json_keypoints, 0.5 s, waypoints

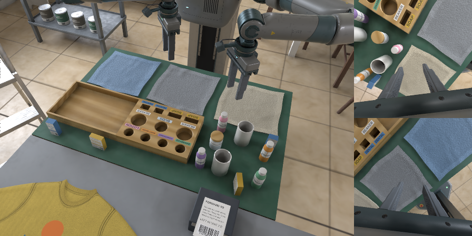R 386 -46 911, 0 0 -100, -75 -66 0, 56. L 490 260 906, 0 0 -100, -75 -66 0, 56. Camera 1239 329 1579, -61 -24 -76, -38 92 2
{"right": {"points": [386.1, -46.4, 1030.6, 414.2, -21.2, 910.5, 357.4, -71.4, 910.6]}, "left": {"points": [490.4, 259.4, 1025.7, 461.7, 234.6, 905.7, 518.6, 285.0, 905.7]}}

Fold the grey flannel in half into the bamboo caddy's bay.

{"right": {"points": [405.1, -52.0, 981.1, 443.2, -48.6, 861.2, 367.6, -55.3, 861.1]}, "left": {"points": [419.1, 142.9, 981.2, 380.9, 140.2, 861.3, 456.6, 146.5, 861.1]}}
